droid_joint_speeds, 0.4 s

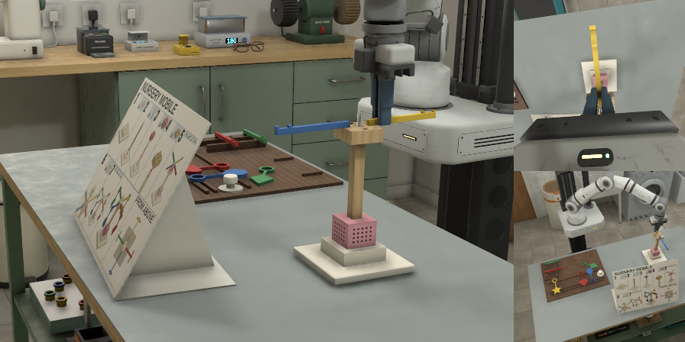R joints -45 43 68 1 69 -130, 523 465 1051, -3 0 -100, 9 100 0, 7. Torso joints 539. Base. Camera 1359 1547 1338, -47 -84 -27, -87 49 1

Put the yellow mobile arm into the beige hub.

[0.00, 0.01, -0.01, -0.01, 0.01, 0.00, 0.78, 0.000, 0.000, 0.000, 0.000]
